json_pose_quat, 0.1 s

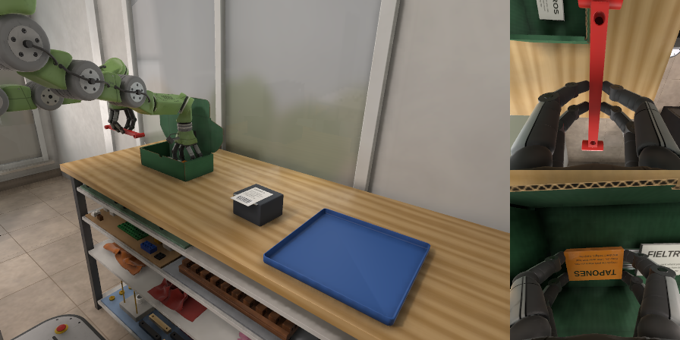R 680 -52 32, 3 0 -100, 2 100 0, 79, tips 18 -49 147, 18 46 147, -18 47 147, -18 -48 147. L 577 238 150, 0 -1 -100, -100 0 0, 13, tips 19 15 146, 18 -14 146, -18 -15 146, -18 15 146. Base. Camera -180 -1052 508, 75 56 -36, 61 -79 3
{"right": {"position": [0.680, -0.052, 0.032], "rotation": [0.014, 0.008, 1.000, -0.001], "gripper": 0.079, "thumb": [0.018, -0.049, 0.147], "index": [0.018, 0.046, 0.147], "middle": [-0.018, 0.047, 0.147], "ring": [-0.018, -0.048, 0.147]}, "left": {"position": [0.577, 0.238, 0.150], "rotation": [0.003, 0.706, -0.708, 0.001], "gripper": 0.013, "thumb": [0.019, 0.015, 0.146], "index": [0.018, -0.014, 0.146], "middle": [-0.018, -0.015, 0.146], "ring": [-0.018, 0.015, 0.146]}, "base": [0.000, 0.000, 0.000]}

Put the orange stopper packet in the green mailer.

{"right": {"position": [0.681, -0.051, 0.029], "rotation": [0.017, 0.007, 1.000, 0.000], "gripper": 0.064, "thumb": [0.018, -0.039, 0.147], "index": [0.018, 0.033, 0.146], "middle": [-0.018, 0.034, 0.146], "ring": [-0.018, -0.033, 0.146]}, "left": {"position": [0.576, 0.237, 0.150], "rotation": [0.001, 0.706, -0.708, 0.001], "gripper": 0.000, "thumb": [0.019, 0.008, 0.143], "index": [0.018, -0.002, 0.142], "middle": [-0.018, -0.003, 0.142], "ring": [-0.018, 0.002, 0.141]}}
